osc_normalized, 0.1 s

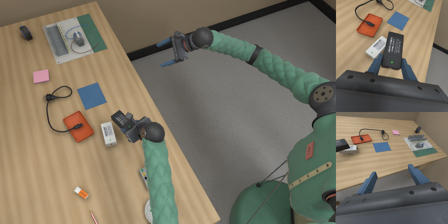R 788 -410 231, 82 6 -56, 33 -87 38, 86. L 873 -84 118, 59 -45 -67, -61 -79 0, 49. Camera 645 520 1205, 6 -54 -84, -99 -15 3

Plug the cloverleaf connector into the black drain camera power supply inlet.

[0.105, 0.092, -0.046, -0.017, 0.060, -0.005, -0.53, 0.043, 0.069, 0.021, 0.000, -0.002, -0.059, 0.28]
